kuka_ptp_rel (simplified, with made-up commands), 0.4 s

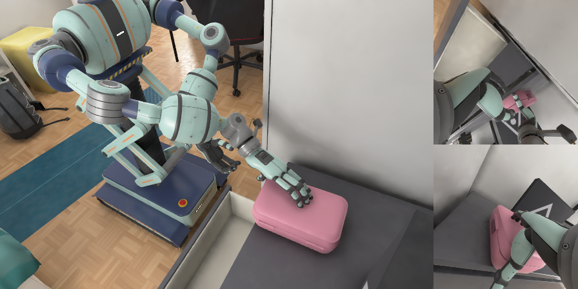R joints 91 18 -118 61 38 -51 96, 794 -181 756, 33 -11 -94, 89 -29 35, 96, tips 15 -36 106, 23 133 105, 7 135 105, -13 132 103. L joints 82 -4 -122 85 2 -72 -61, 614 -130 762, 91 -23 34, -33 9 94, 43, tips 15 -18 124, 21 -76 126, 4 -76 125, -12 -77 122. Torso joints 243. Camera 923 -615 1385, -43 57 -70, 85 51 -10

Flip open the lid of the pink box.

R: PTP_REL {A1 -0.74, A2 -2.10, A3 1.40, A4 -1.03, A5 0.98, A6 -11.34, A7 6.39}
R: SET_index({index_x -1.5, index_y -2.4, index_z 1.1})
R: SET_middle({middle_x -1.5, middle_y -4.9, middle_z 0.8})
R: SET_ring({ring_x 0.1, ring_y -1.4, ring_z 0.9})
L: PTP_REL {A1 0.04, A2 -0.06, A3 -0.04, A4 -0.03, A5 0.06, A6 -0.01, A7 0.01}
L: GRIP(43.6)
